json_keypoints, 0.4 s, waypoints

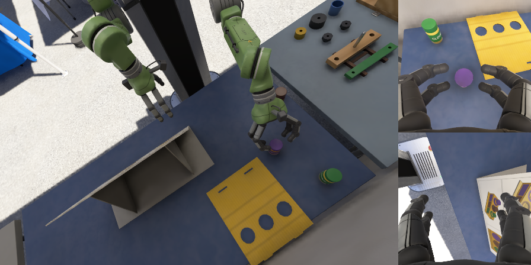R 330 -203 156, 9 6 -99, 98 -21 7, 126, tips 18 -74 147, 18 74 147, -18 74 147, -18 -74 147. L 657 32 79, 66 -13 -74, -19 -98 0, 52, tips 18 34 134, 18 -34 134, -18 -34 134, -18 34 134. Base. Camera 755 -153 655, -43 0 -90, 49 84 -23
{"right": {"points": [319.8, -210.4, 275.3, 258.9, -188.1, 150.6, 401.5, -218.2, 161.3], "thumb": [18.4, -73.8, 146.7], "index": [18.4, 73.6, 146.7], "middle": [-18.4, 73.6, 146.7], "ring": [-18.4, -73.6, 146.7]}, "left": {"points": [578.5, 47.9, 168.5, 650.4, -2.9, 79.5, 664.2, 67.6, 79.4], "thumb": [18.4, 33.8, 133.6], "index": [18.4, -34.0, 133.7], "middle": [-18.4, -34.1, 133.5], "ring": [-18.4, 34.0, 133.6]}, "base": [0.0, 0.0, 0.000]}

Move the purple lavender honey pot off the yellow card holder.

{"right": {"points": [320.1, -210.3, 275.2, 259.3, -188.1, 150.5, 401.8, -218.3, 161.2]}, "left": {"points": [600.2, 44.1, 144.0, 673.9, 1.6, 55.1, 684.5, 55.1, 55.0], "thumb": [18.4, 22.8, 131.0], "index": [18.4, -22.9, 130.7], "middle": [-18.4, -23.5, 130.5], "ring": [-18.4, 23.3, 130.5]}, "base": [-0.1, -0.1, 0.000]}
